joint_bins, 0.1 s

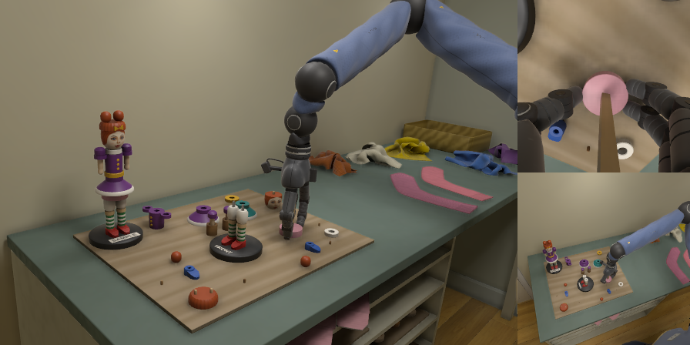R joints 121 27 -123 117 -62 17 -104, 672 -98 31, 0 0 -100, 17 -98 0, 49, tips 0 -36 176, 15 36 178, -15 35 178. Torso joints 512. Camera 290 885 488, 42 -86 -30, -89 -46 6

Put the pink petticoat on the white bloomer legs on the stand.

129 128 129 128 127 129 128 57 128 128 128 128 128 128 128 128 128 128
